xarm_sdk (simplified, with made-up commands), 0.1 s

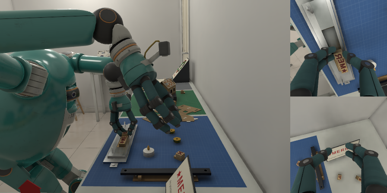R 497 -564 227, 49 -37 -79, -45 -88 13, 33, tips 0 -26 145, 12 25 147, -12 25 147. L 385 -194 42, 9 -1 -100, 86 -50 9, 17, tips 0 18 146, 12 -15 147, -12 -17 147. Base. Camera 424 -937 379, 6 96 -26, 99 -8 -6
right.set_servo_cartesian([496.8, -564.1, 227.0, 170.4, -37.0, -21.0])
right.set_gripper_position(226)
right.move_thumb(0.0, -25.5, 145.3)
right.move_index(11.5, 25.0, 146.8)
right.move_middle(-11.5, 25.0, 146.8)
left.set_servo_cartesian([384.5, -193.6, 42.4, 175.0, -2.0, 59.8])
left.set_gripper_position(112)
left.move_thumb(0.0, 18.1, 146.2)
left.move_index(11.5, -14.6, 146.5)
left.move_middle(-11.5, -16.6, 147.1)
base.move(0.0, 0.0, 0.0)

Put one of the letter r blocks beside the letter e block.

right.set_servo_cartesian([496.8, -563.9, 227.1, 170.5, -36.9, -21.0])
right.set_gripper_position(230)
right.move_thumb(0.0, -25.8, 145.4)
right.move_index(11.5, 25.5, 146.3)
right.move_middle(-11.5, 25.5, 146.3)
left.set_servo_cartesian([384.7, -194.0, 40.4, 178.5, -0.3, 59.2])
left.set_gripper_position(90)
left.move_thumb(0.0, 16.5, 145.8)
left.move_index(11.5, -14.0, 146.6)
left.move_middle(-11.5, -13.7, 146.2)
